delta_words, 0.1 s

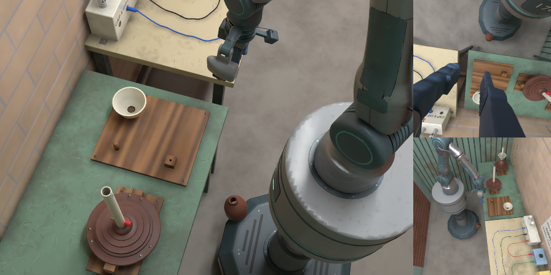R 93 963 667, -4 100 2, -41 0 -91, 41. Camera 2063, 3 90 44, 100 -3 0

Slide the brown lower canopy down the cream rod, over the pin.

R right 13 down 11 away 5 tipnear 2 cw 5 tipright 1
